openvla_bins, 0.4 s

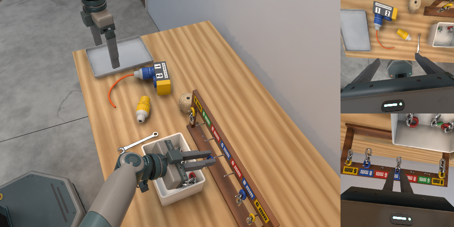R 116 135 797, 85 -2 53, -37 -74 56, 19. L -215 -206 890, -1 61 79, 55 67 -51, 128. Camera 900, 0 -61 -79

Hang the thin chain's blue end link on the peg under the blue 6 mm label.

146 124 135 128 128 128 0 128 128 128 128 128 128 255
